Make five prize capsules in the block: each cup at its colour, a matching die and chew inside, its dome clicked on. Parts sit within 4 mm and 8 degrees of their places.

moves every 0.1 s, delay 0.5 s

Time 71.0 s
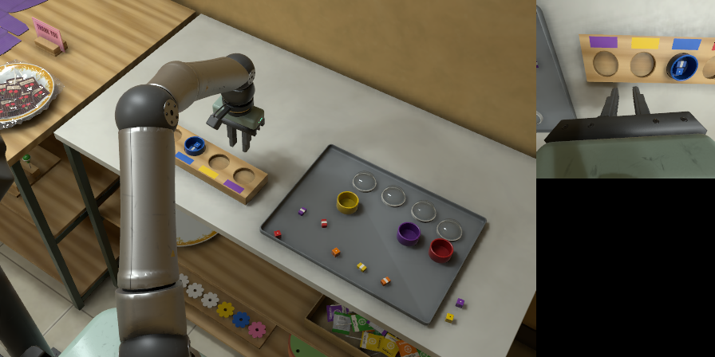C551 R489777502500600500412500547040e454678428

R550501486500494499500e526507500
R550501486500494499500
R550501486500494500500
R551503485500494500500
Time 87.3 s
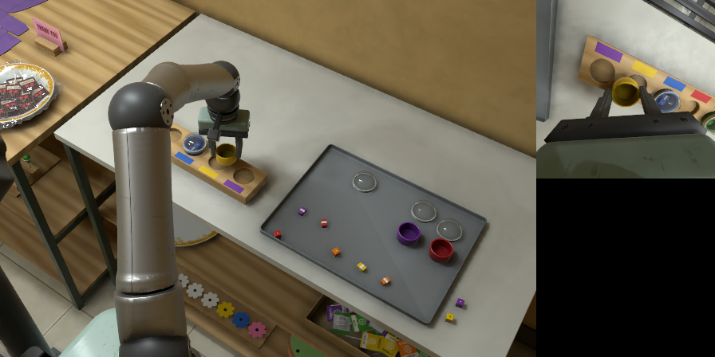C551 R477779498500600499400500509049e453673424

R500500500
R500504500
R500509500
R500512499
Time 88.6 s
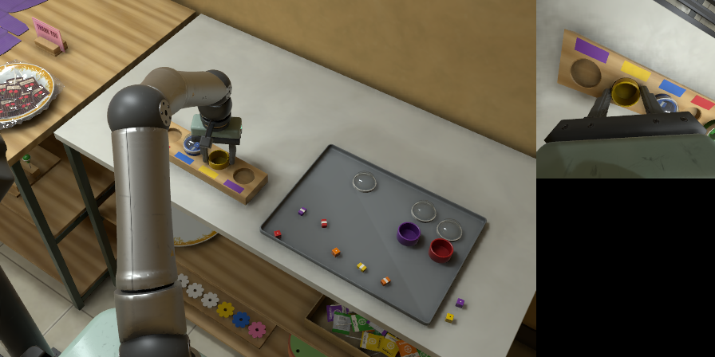C551 R474786499500600500400500509059e451677427

hold
R500493500
R502487498
R511485490500497500500
R522488481500494500500
R530491474500491500500
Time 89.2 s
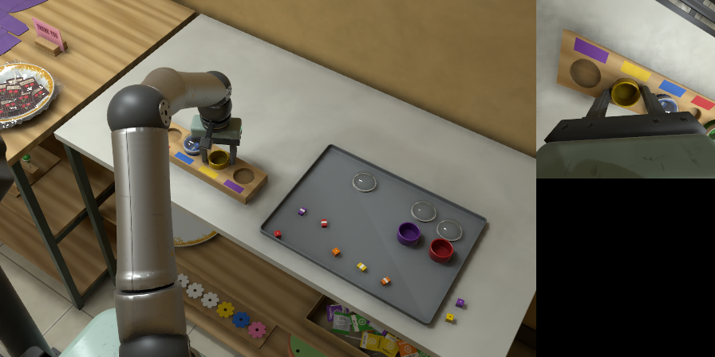C551 R474787499500600500400500509058e451677427

R535494469499490500500e516484485
R537496467499489500500
R537497467500489500465
R538497467500489500500
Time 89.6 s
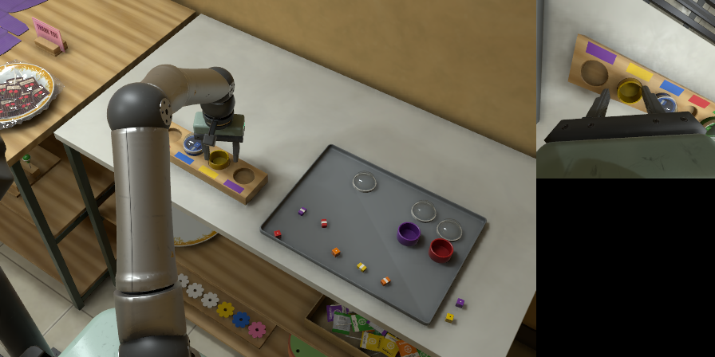C551 R477782496500600500400500506058e452674425

R537498467500489500500
R538499467500489500500
R538499466500489500500
R537500467500489499500
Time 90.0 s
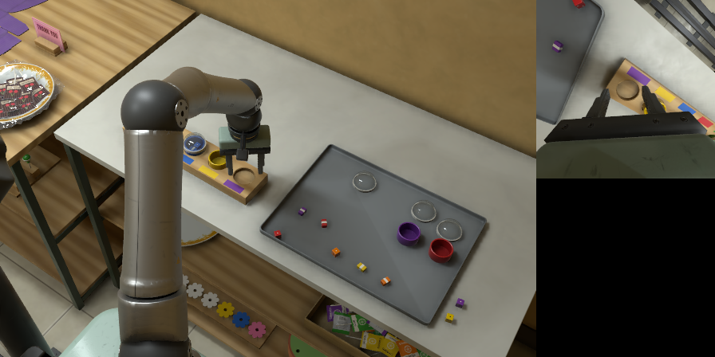C551 R494779481500600500401500488037e463665416

R537500467499489499500e518495488
R537500467499489500500e519496489
R538501467500489500500e521497488
R538502467500489500500
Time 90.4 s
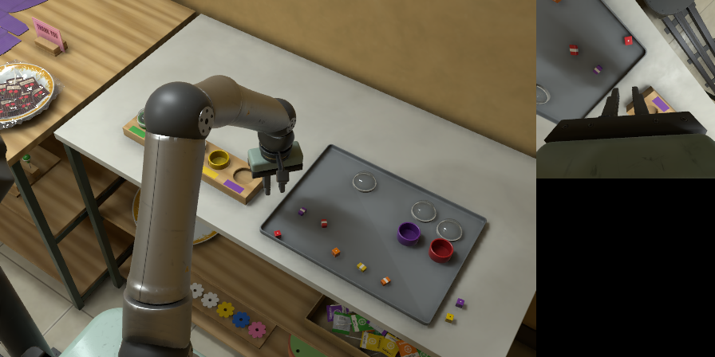C551 R509778468500600501404500474023e470661411

R537502467500489500500
R537502467500489500500
R537503467500489500500
R534505470500489500500
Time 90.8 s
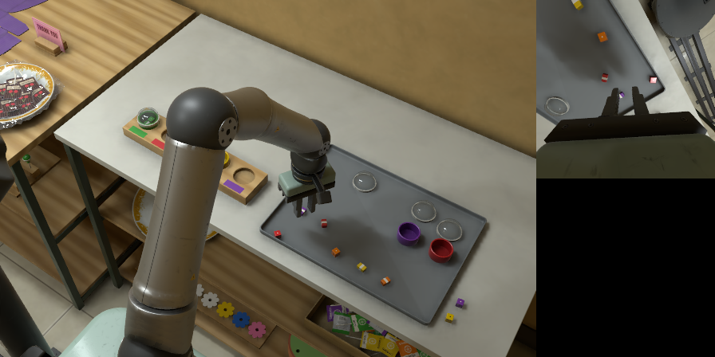C551 R526778453500600500410500457023e479658405

R530506474500489499500
R521507482500490499500
R512507489500493500500
R506504494
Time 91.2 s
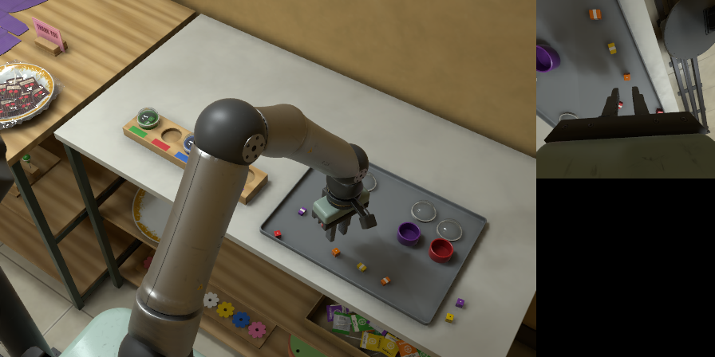C551 R544780437500600500419500441023e492658398

R502501498500499500500
hold
hold
R500508501
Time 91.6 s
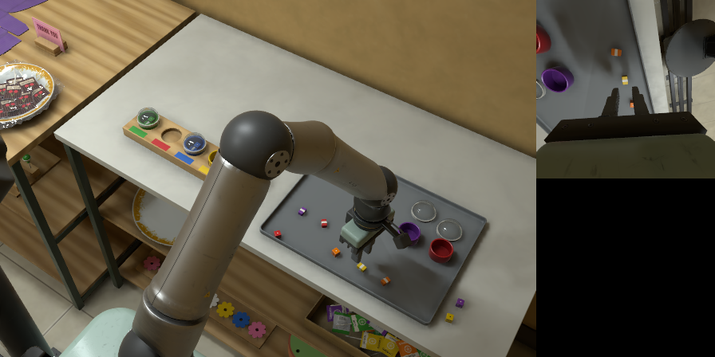C551 R554783428500600500429500430023e500660394

R500517501499499500500
R500520501
R500518500
R500513499e504506506
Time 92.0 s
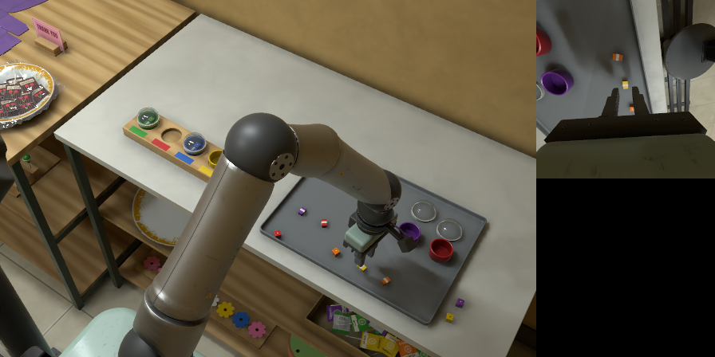C551 R554783428500600500429500429023e500660394

R500507500e501504505
R500503500
hold
hold
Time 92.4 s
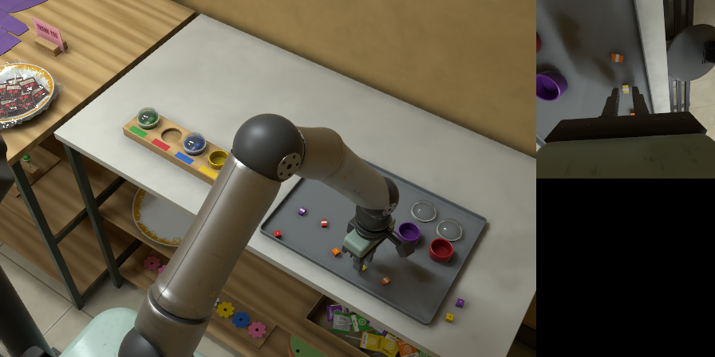C551 R554790428500600500430500428023e503663397

R500500500501500500484
hold
R500500500500500500500
hold
